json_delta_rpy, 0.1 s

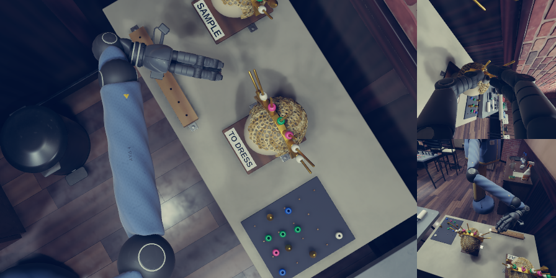R 867 -761 240, -18 -96 -20, -25 -15 96, 8, tips 0 -17 176, 15 11 176, -15 17 178. Base. Camera 575 -757 1520, 9 1 -100, -2 -100 -1

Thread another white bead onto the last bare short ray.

{"arm": {"position": {"x": 3.8, "y": -11.0, "z": 1.9}, "grip": 0.00}}
